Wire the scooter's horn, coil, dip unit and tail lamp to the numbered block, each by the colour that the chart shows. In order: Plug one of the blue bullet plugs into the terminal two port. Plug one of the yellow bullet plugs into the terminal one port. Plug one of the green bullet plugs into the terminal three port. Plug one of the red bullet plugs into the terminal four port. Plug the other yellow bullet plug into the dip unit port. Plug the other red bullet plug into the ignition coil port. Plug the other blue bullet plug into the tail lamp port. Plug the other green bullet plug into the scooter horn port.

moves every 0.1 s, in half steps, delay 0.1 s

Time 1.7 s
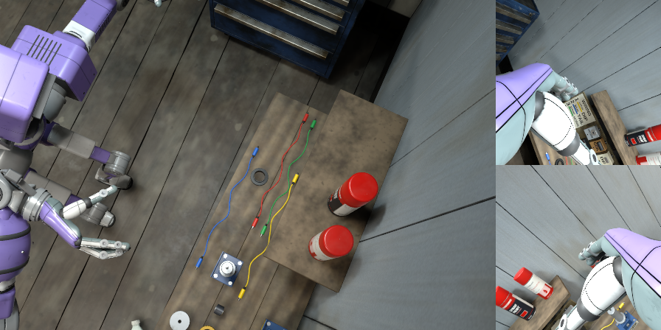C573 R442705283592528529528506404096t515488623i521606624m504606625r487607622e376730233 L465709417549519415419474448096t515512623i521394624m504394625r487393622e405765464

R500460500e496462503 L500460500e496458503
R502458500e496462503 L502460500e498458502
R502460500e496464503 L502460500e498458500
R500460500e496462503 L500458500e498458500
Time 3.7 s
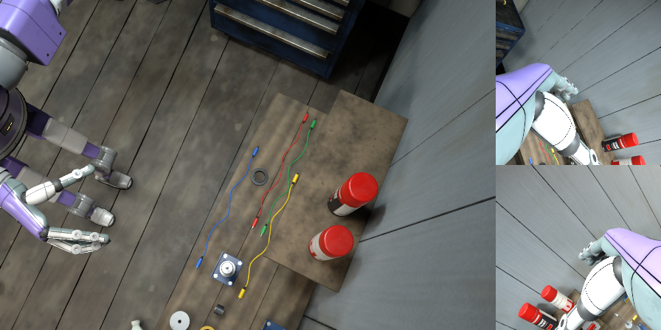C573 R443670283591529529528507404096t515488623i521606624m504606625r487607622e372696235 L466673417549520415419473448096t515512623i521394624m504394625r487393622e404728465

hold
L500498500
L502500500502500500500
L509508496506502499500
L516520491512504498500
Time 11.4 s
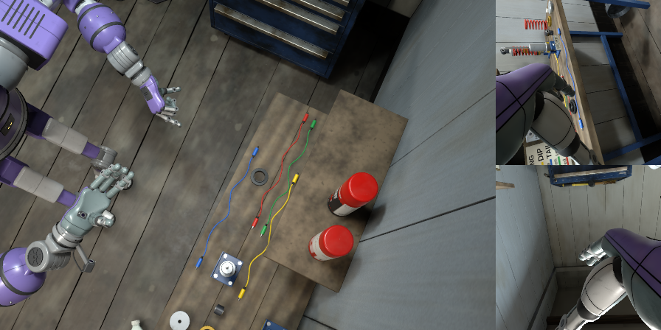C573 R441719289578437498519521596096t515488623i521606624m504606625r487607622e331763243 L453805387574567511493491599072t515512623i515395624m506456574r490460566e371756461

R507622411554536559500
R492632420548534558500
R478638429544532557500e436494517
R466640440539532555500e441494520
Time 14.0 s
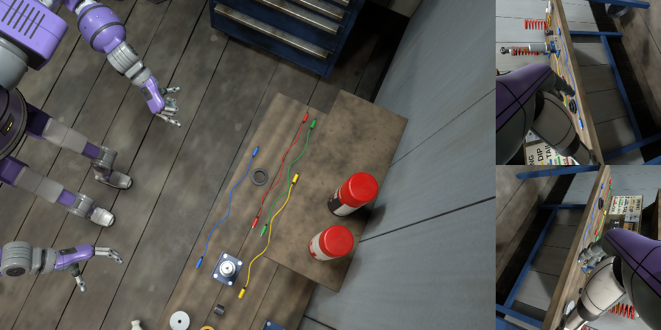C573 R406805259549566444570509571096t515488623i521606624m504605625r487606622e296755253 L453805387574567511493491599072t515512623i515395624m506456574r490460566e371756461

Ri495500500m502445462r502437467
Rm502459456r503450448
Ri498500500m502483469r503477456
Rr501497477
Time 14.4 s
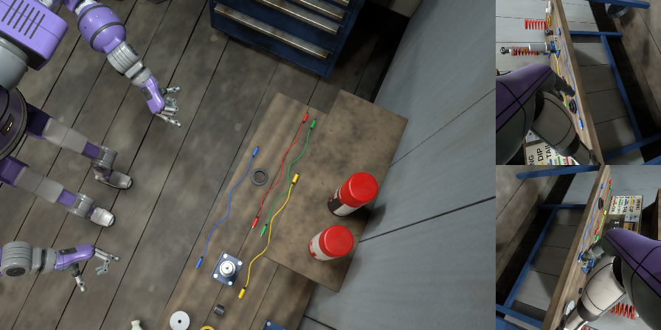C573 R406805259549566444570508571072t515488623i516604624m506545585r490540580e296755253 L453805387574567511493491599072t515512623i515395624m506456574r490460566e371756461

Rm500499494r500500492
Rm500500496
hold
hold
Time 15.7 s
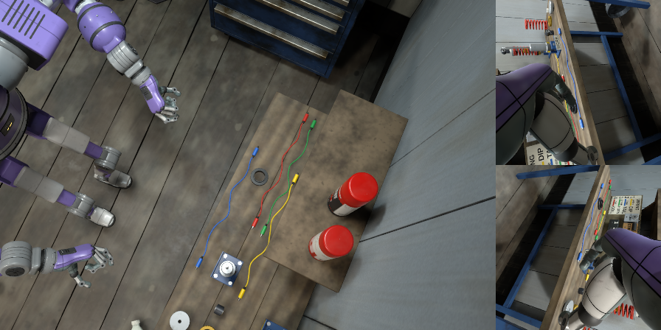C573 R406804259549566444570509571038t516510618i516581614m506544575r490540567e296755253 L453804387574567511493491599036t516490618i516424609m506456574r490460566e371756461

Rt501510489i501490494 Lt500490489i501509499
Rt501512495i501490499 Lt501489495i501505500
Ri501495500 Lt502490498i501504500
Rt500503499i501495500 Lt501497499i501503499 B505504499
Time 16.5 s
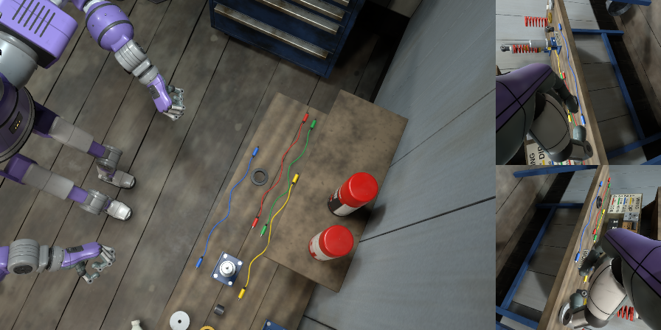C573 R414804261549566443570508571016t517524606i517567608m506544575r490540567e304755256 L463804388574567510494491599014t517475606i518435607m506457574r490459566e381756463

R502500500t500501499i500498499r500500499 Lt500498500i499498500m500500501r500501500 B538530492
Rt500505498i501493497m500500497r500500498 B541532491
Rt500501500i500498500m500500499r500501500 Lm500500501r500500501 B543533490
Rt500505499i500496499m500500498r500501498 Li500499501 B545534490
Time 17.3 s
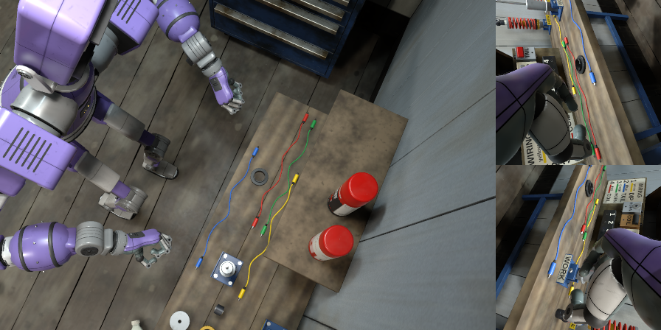C573 R454804270545567441574509566012t517528606i517566607m506544574r490540566e343755272 L510805395574567506500491600012t517472606i517434608m507457575r490460566e432756474

B529523494
B522517495
B516512496
B507506498
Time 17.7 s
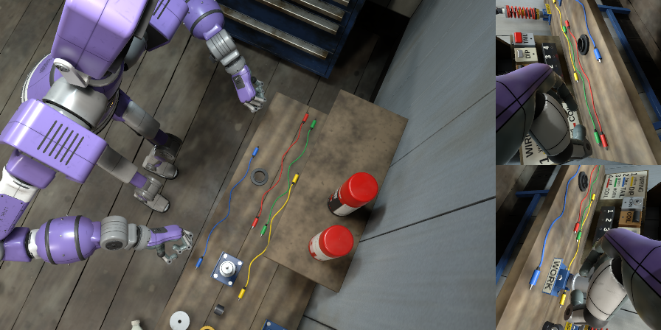C573 R465804272544567440575509565013t517527606i517566607m506544574r490540566e354755276 L523805396574567505502491600012t517472606i517434608m507457575r490460566e447756477

hold
hold
hold
hold
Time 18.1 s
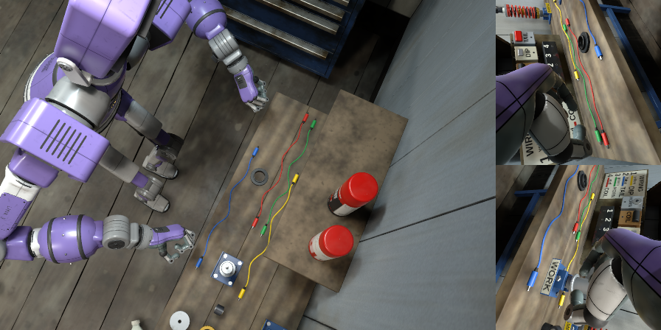C573 R465804272544566440575508565013t517527606i517566607m506544574r490540566e354755276 L523804396574567505502491600012t517472606i517434608m507457575r490460566e447756477

hold
hold
hold
E495510
E484533
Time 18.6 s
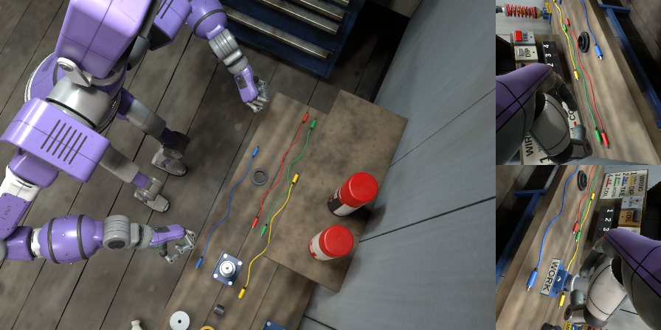C573 R465804272544566440575508565013t517527606i517566607m506544574r490540566e355755276 L523804396574567505502491600012t517472606i517434608m507457575r490460566e447756477

E472558
E466570
E472559
hold
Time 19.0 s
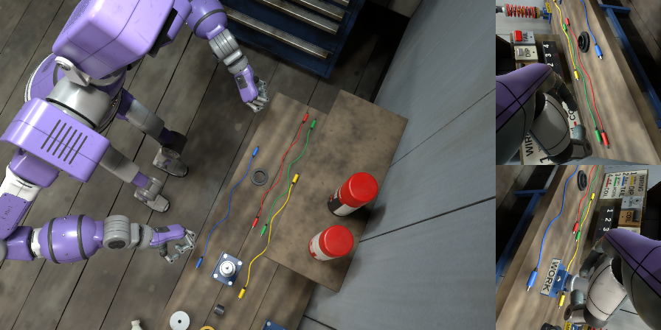C573 R465804272544566440575509565013t517527606i517566607m506544574r490540566e355755276 L523804396574567505502491600012t517472606i517434608m507457575r490460566e447756477

hold
hold
hold
hold
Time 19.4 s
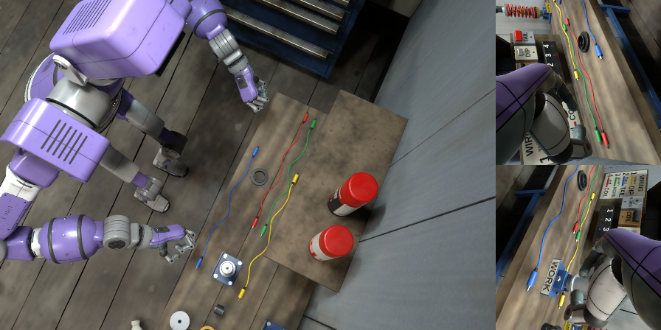C573 R465804272544566440575509565013t517527606i517566607m506544574r490540566e355755276 L523804396574567505502491600012t517472606i517434608m507457575r490460566e447756477

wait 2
Le511488506
Le534468515
Le547454520
Le550452517
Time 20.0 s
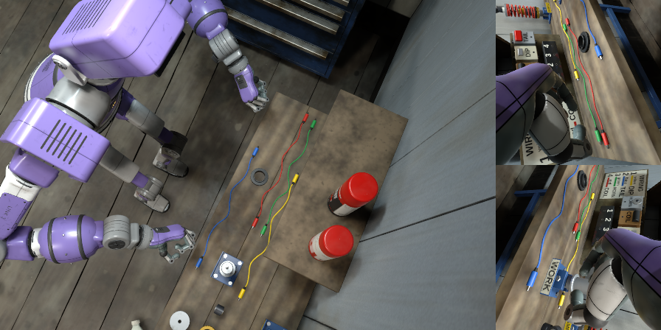C573 R465804272544566440575509565013t517527606i517566607m506544574r490540566e355755276 L523804396574567505502491600012t517472606i517434608m507457575r490460566e453750480

Le550454512
Le550454508
Le550454503
Le547458501
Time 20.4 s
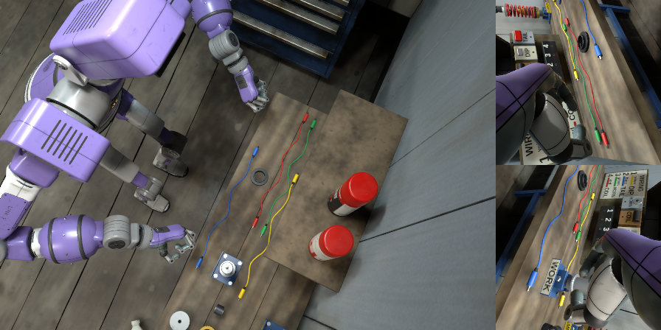C573 R465804272544566440575509565013t517527606i517566607m506544574r490540566e355754276 L523804396574567505502491600012t517472606i517434608m507457575r490460566e464740482

L499504494500494500500e524498491
L498508481501486497500e493548485
L495512469499476494500e469592470
L493514461499472494500e458614451
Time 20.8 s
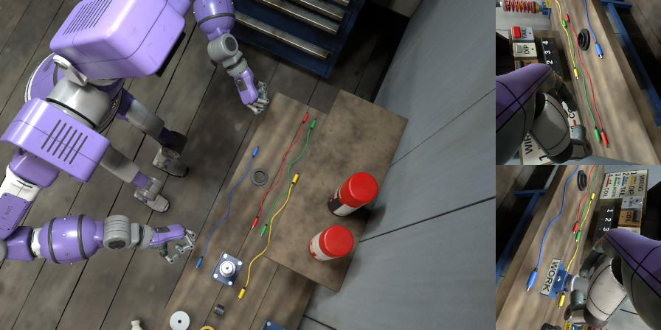C573 R465804273544566440575509565013t517527606i517566607m506544574r490540566e355755276 L523806394575565511494491599013t517472606i518434608m507457575r490460566e464748478

L492516455501468493500e452622434
L493518452501466493500e451618417
L493516452501466493500
L493518452501466493500
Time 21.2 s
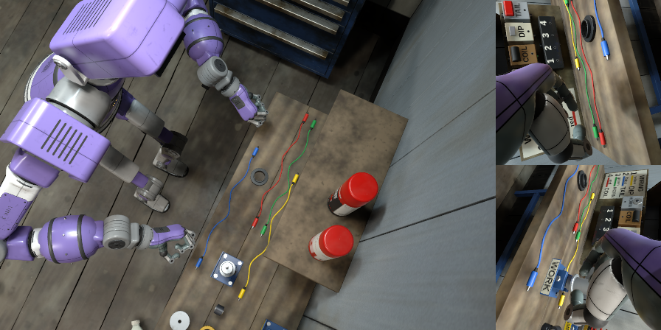C573 R465804272544566440575509565013t517527606i517566607m506544574r490540566e355755276 L521809385573562529469492595013t517472606i518434608m507457575r490460566e453773461

L494518454500466491500
L494518454500466491500
L494518454501466493500
L496518453501466493500
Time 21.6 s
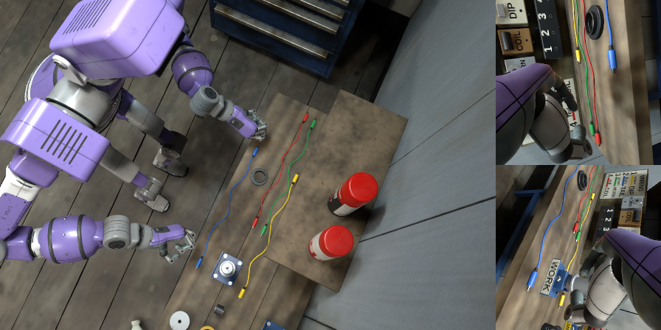C573 R465804272544566440575509565013t517527606i517566607m506544574r490540566e355755276 L520813376566557548445494583013t517472606i518434608m507457575r490460566e445788438

L495518452500466491500e494528401
L496518453500466491500e513518413
L496516458501468493500e524510423
L496514462500472496500e528504432
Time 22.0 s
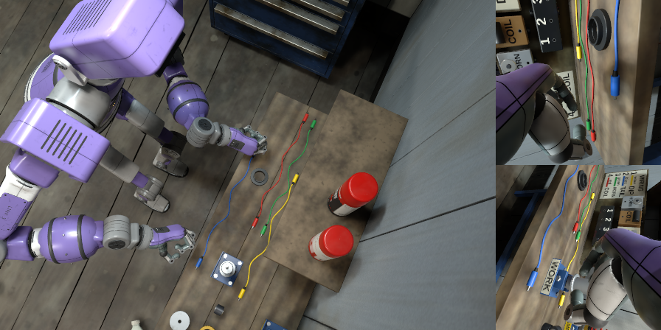C573 R465804272544566440575509565013t517527606i517566607m506544574r490540566e355755276 L519817366555553565425497566013t517472606i518434608m507457575r490460566e446792418

L497510470500478496500e524502447
L499508478500484496500e520500462
L499504489499492498500
hold
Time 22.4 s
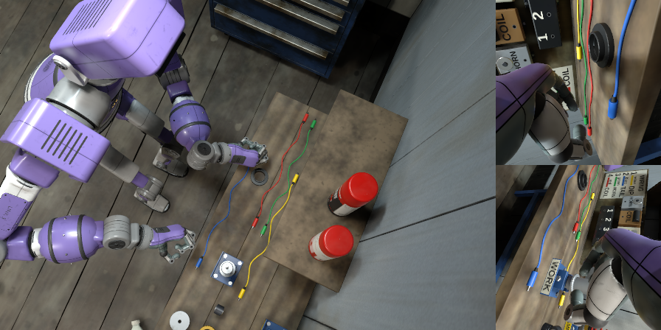C573 R465804272544566440575509565013t517527606i517566607m506544574r490540566e355755276 L518819360546551572416500554013t517472606i518434608m507457575r490460566e450792409

hold
L499524503500500500500
L499546503500498500500
L499548503
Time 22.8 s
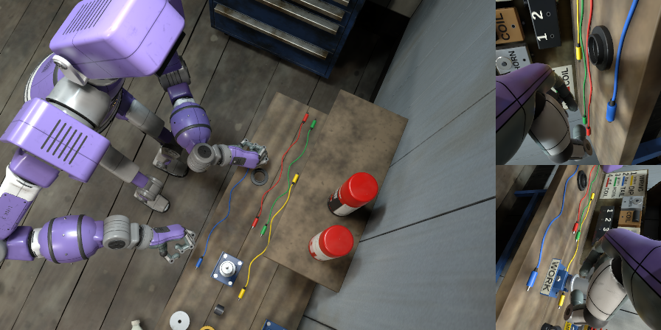C573 R465804272544566440575509565013t517527606i517566607m506544574r490540566e355755276 L518822361546551573415500553013t517472606i518434608m507457575r490460566e450792409

L500540500
L500532500
L500528500
L500516500
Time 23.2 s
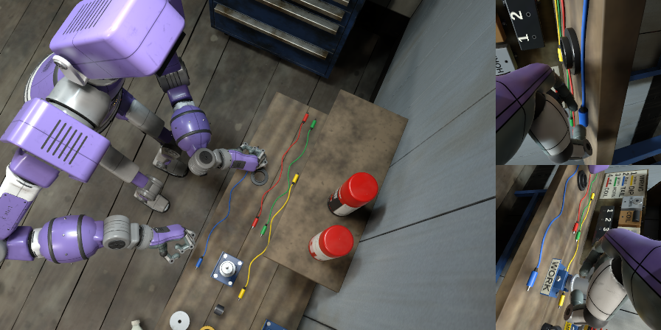C573 R465804272544566440575509565013t517527606i517566607m506544574r490540566e355755276 L518831361545551573415500553013t517472606i518434608m507457575r490460566e449792408

hold
hold
Lt501498501i500503500
Lt501496501i500505500
hold
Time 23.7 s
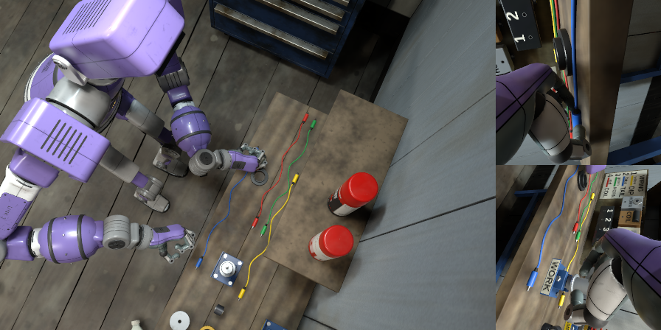C573 R465804272544566440575509565013t517527606i517566607m506544574r490540566e355755276 L518831361546551572415501553011t516471606i517435608m507457575r490460566e449792408

L498506501t502496500i501506500
Lt501497500i501506500
Li501506499
Lt501498500i501507499
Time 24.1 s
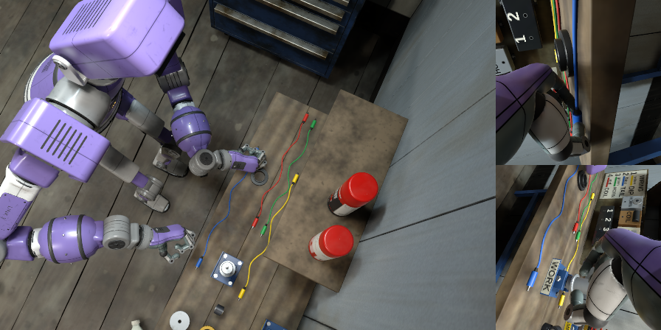C573 R465804272544566440575508565013t517527606i517566607m506544574r490540566e355755276 L518831360546552572415501553006t517468607i518438609m507457575r490460566e449792408

Lt501498500i501507499
Lt501497500
Li501507499
Lt501499500
Lt501497497i501506496m500500499
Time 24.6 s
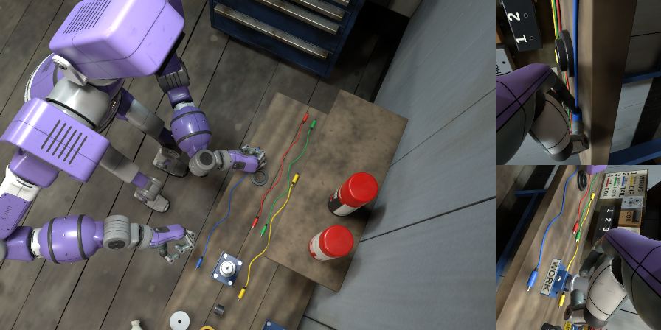C573 R465804272544566440575508565013t517527606i517566607m506544574r490540566e355755276 L518831360546552572415501553002t517466607i518441609m507457575r490460566e450792408

Lt502488493i503514491m500500497r500500497
Lt503480487i505520485
Lt503479487i505521485m500500497r500500497
Lt503478486i505522484m500500497r500500497
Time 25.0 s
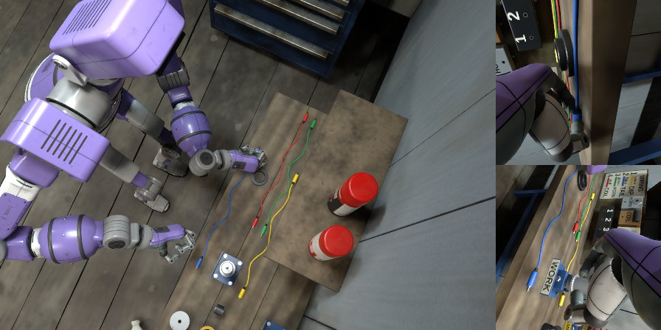C573 R465804272544566440575508565013t517527606i517566607m506544574r490540566e355755276 L518831360546552572415501553000t517465606i518442608m507457572r490460563e450792408

Lm500500497r500500497
Lm500500497r500500497
Lm500500497r500500497
hold
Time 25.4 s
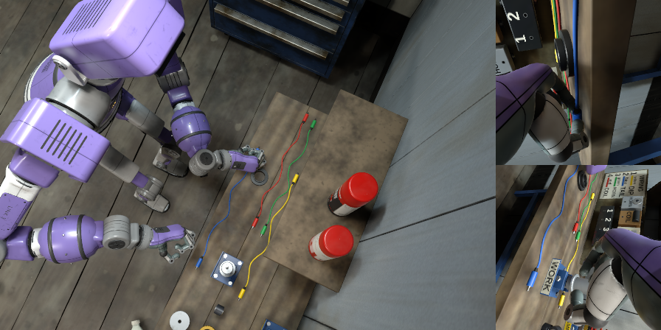C573 R465804272544566440575508565013t517527606i517566607m506544574r490540566e355755276 L518831360546552572415501553000t517464606i518442608m507457568r490460560e449792408

Lm500500497r500499497
R502502499 L497504503
R511512499 L497482503m500500497
R517522499 L498460501503502501500m500499498r500499499
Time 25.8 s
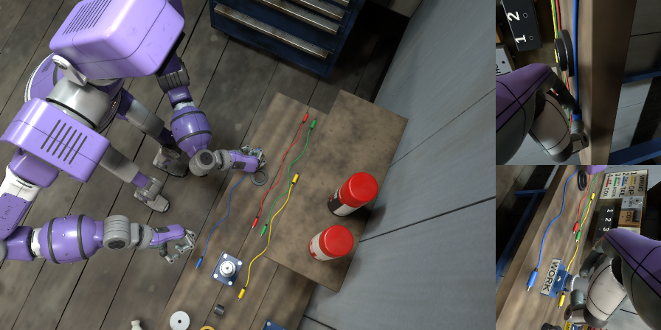C573 R465805272544566440575509565013t517527606i517566607m506544574r490540566e356756276 L518831361545552573415500553000t517465606i518442608m507457565r490459557e449792408

R513516499 L505454491504510500500t503480486i505521485
L509462481505520502500t503484490i504517489m500499498r500499499
L514476474508528503500t502488493i503513492r500499499e525496517
L517486470510534502500t501490494i503511494m500499499
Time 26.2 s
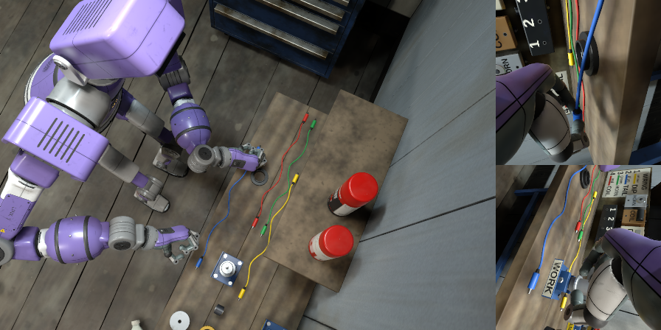C573 R468807272544566440575508565013t517527606i517566607m506544574r490540566e357758276 L519822357553550569421498562001t518465607i518443608m507455562r490457556e452792411

L518490467508536503500i502511494
L518492467508536503500t500488492i502513492
L518490467508536503500t501485491i501515490
L518492467510536502500t502483490i503517489m500500501
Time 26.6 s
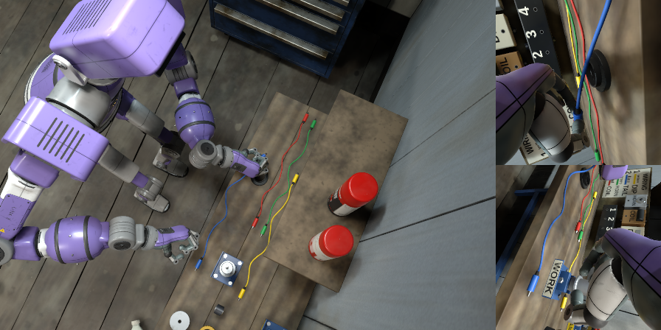C573 R468808272544566440575508565013t517527606i517566607m506544574r490540566e357758276 L524819350569547556441491580002t518465606i520443608m507455562r490457555e458791415

L518492467510536502500t503481488i502519487
L521490468509536505500t503483490i503517489
L519490469509536505500t503481488i504519487
L519490469508536503500t503479486i505521485
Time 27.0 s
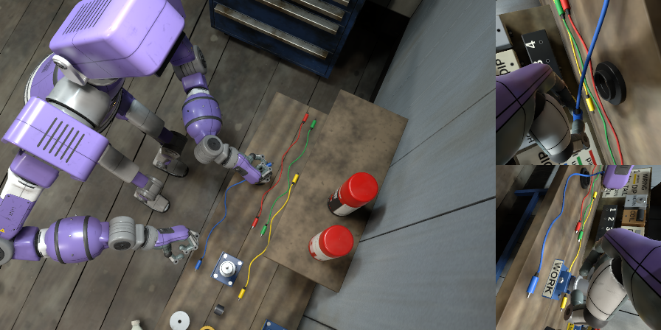C573 R468808272544566440575508565013t517527606i517566607m506544574r490540566e357758276 L528817342580545539465484592002t518465607i518443609m507455563r490457555e465789418

L519492469508536503500t503478485i505522484
L521492468509536505500
L521490468509536505500e558474515
L522490470508536503500t502477484i505521484
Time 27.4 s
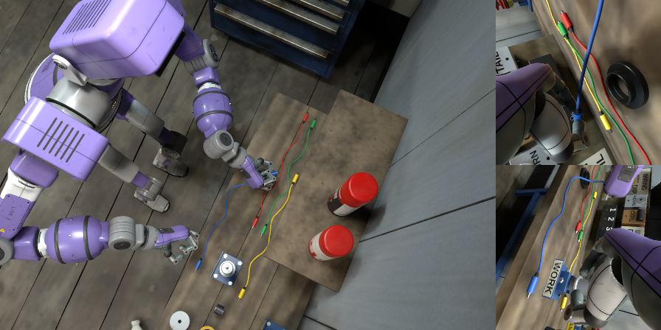C573 R468808272544566440575509565013t517527606i517566607m506544574r490540566e357758276 L533815334587545519491476597002t518465607i518443609m507455563r490457555e476784421

L522490470508536503500
L522490470509536505500
L523490469509538505500
L523490469509536505500
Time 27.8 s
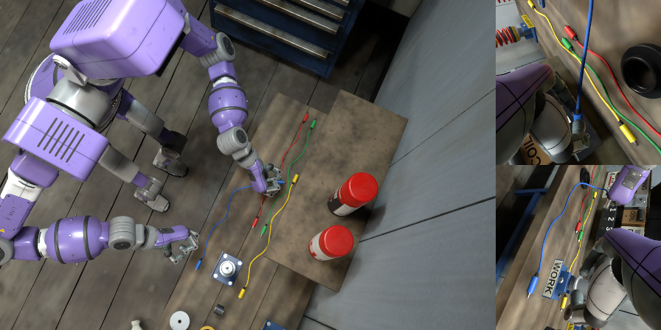C573 R468808272544566440575509565013t517527606i517566607m506544574r490540566e357758276 L537813327589546498517470594002t518465607i518443609m507455563r490457555e488777422

L522490470509534505500
L519492474508530503500
L515494480505524502500
L511494486503516503500t502479485i504520485
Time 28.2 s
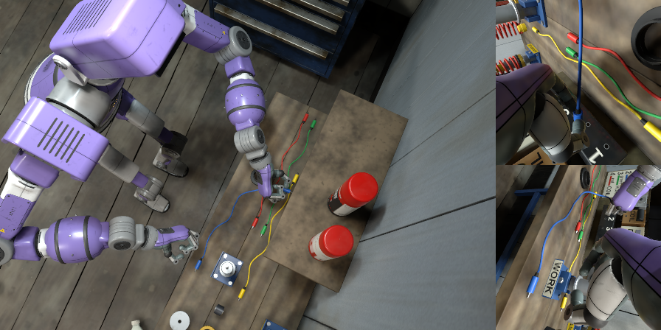C573 R468808272544566440575509565013t517527606i517566607m506544574r490540566e357758276 L541812320585548480539465585002t518465607i518443609m507455563r490457555e498769421

L506498493501508502500t502481487i504518487
Lt501485491i503515491m500500499r499499500
Lt501490494i502511494
hold
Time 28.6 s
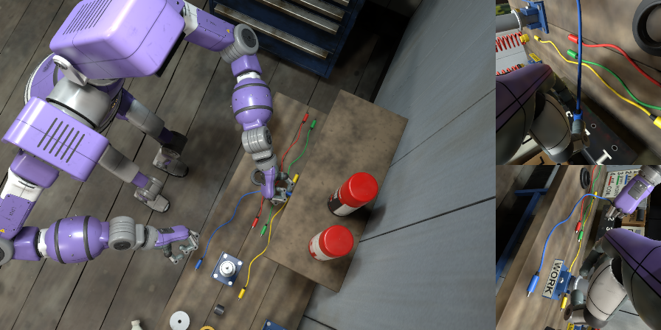C573 R468808272544566440575508565013t517527606i517566607m506544574r490540566e357758276 L542811318584549476545464582002t518465607i518443609m507455562r490456555e500767420

Li502511493
hold
hold
hold
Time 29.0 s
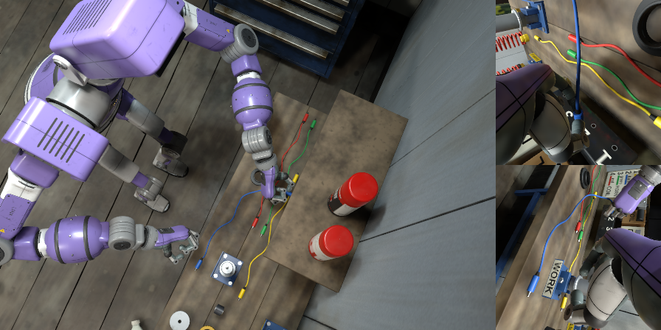C573 R468808272544566440575508565013t517527606i517566607m506544574r490540566e357758276 L542811319584549476544465582001t518465606i522443609m507455562r489456555e500767420

L504518498498502496500
L509536496496504491500
L510534493496504491500
L510520493497504495500
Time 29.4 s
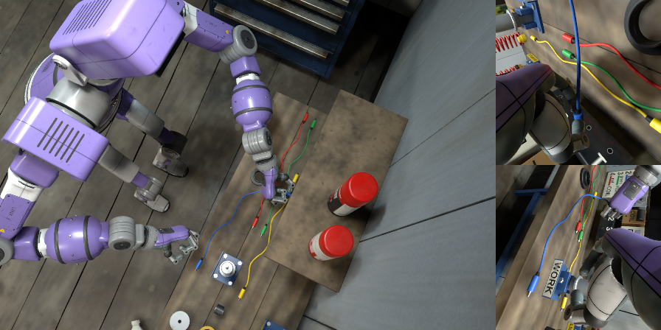C573 R468808272544566440575509565013t517527606i517566607m506544574r490540566e357758276 L544816318585546474544464582001t518465606i522443609m507455562r489456555e498769419

L509510496498502496500
L507502497
L515500493
L524500489
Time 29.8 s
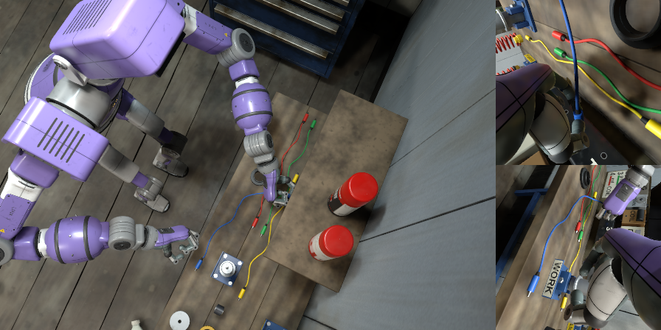C573 R468808272544566440575509565013t517527606i517566607m506544574r490540566e357758276 L546817317586543472545464582001t518465606i522443609m507455562r489456555e498769418

L516500492
L505500497
hold
Lt502489494i499512492m500500501r501501501
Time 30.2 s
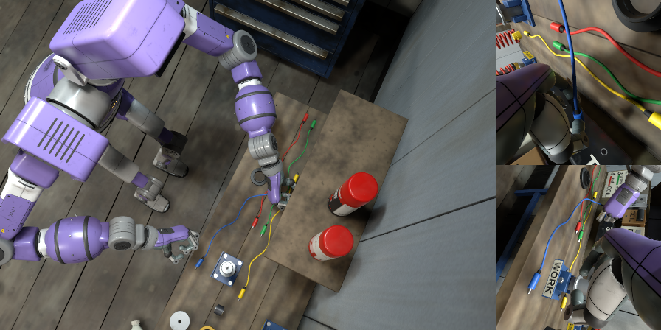C573 R468808272544566440575509565013t517527606i517566607m506544574r490540566e357758276 L548818315586543472545464582001t518465606i522443609m507455562r489456555e499768416

Lt503485492i500515490
L502500499503498507500t503483490i500517488
L502502499506494513500t503481488i501519486
L504502500506496508500t503479486i504520485
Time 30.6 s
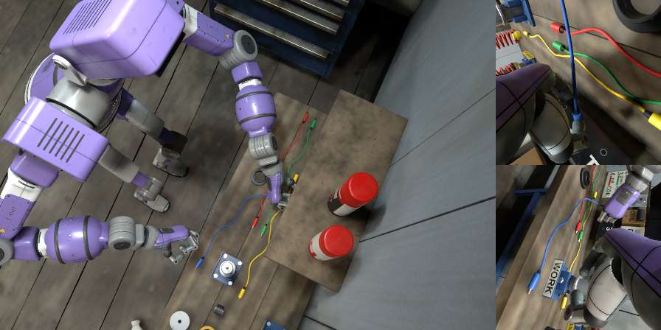C573 R468808272544566440575508565013t517527606i517566607m506544574r490540566e357758276 L548818315584547474545465582002t519465606i519443608m507455563r490457556e500767415

L506502499t503478485i504521485
R500500500 L508502498
L509502500
L511500499
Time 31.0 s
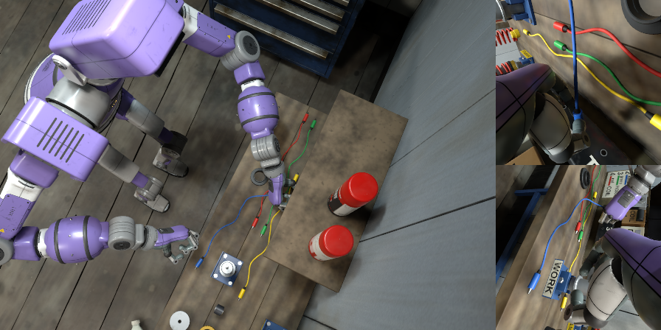C573 R467807272544566440575508565013t517527606i517566607m506544574r490540566e357758276 L549818315584549476545464582002t519465606i519443608m507455563r490457556e501766414

L513502499498498501500
L513502499487498506500
L512500501476500511500
L512500501471500513500
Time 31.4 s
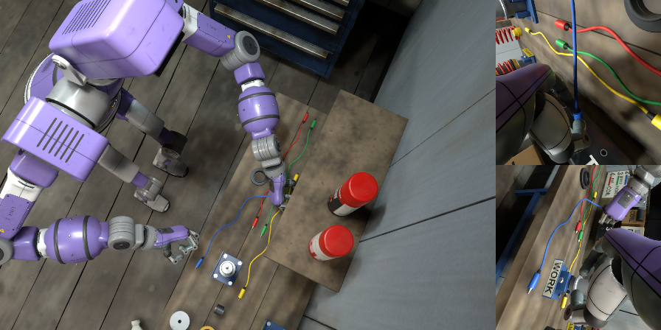C573 R467807272544566440575508565013t517527606i517566607m506544574r490540566e357758276 L549818315582550473546471584001t519465606i519443609m507455563r490457556e501767416

L513500500475500512500
L513500499496500502500
L512502497518500492500
L512502497527500487500
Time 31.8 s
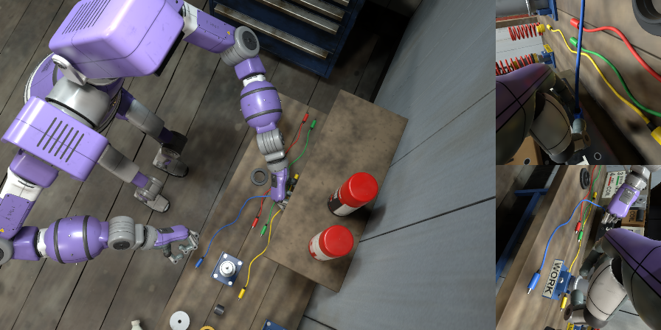C573 R467807272544566440575508565013t517527606i517566607m506544574r490540566e357758276 L549818315580551468547481586001t520465606i519443608m507455563r490457556e501766416

L511502495529500487500
L511502495528498485500
L512502497528498485500
L512502497531500486500
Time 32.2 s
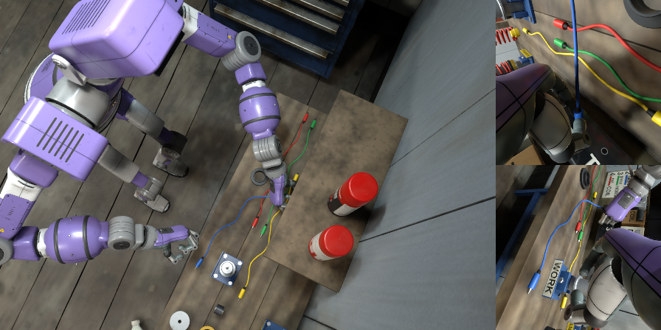C573 R467807272544566440575509565013t517527606i517566607m506544574r490540566e357758276 L550818314585548478544458580001t520465606i519443609m507455563r490457556e502765411

L510502498527500487500
L510500498505498497500
L509498500484498508500
L510498502473500513500
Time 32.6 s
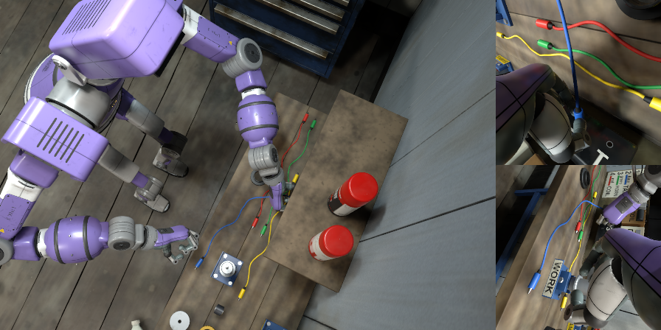C573 R467807272544566440575508565013t517527606i517566607m506544574r490540566e357758276 L550818314587546484542449575001t520465606i519443609m507455563r490457556e502765409

L512498501473500513500i505522484
L511498499482500508500
L509498500
L505498502
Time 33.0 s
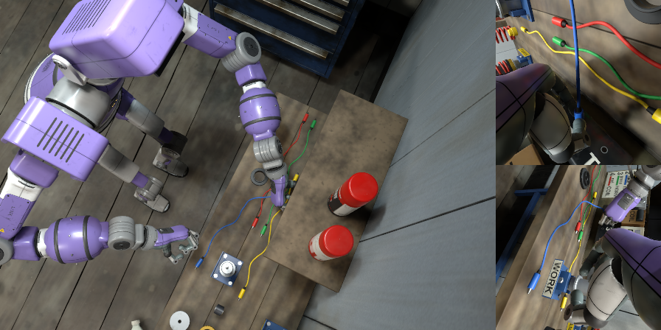C573 R467807272544566440575508565013t517527606i517566607m506544574r490540566e357758276 L550818314583550476545464582001t519465606i518443609m507455563r490457556e502766413

L500500504
L496500506
L495500504
L495500504
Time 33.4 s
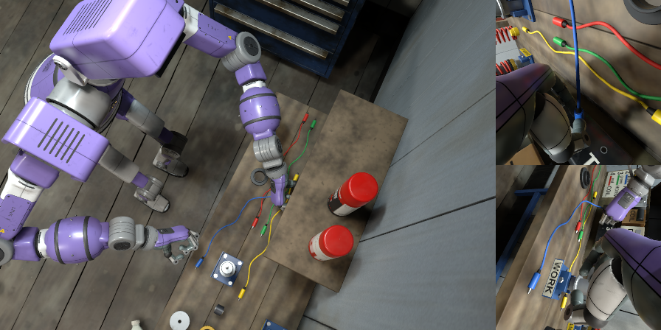C573 R468808272544567440575509565013t517527606i517566607m506544574r490540566e357757276 L550818314584549476545464582001t519464606i518443609m507455563r490457556e502766413

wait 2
L499500503t501479485i505522482
L501500502t501483490i504518487
Lt500494497i501507497
Lt500501500i499500500
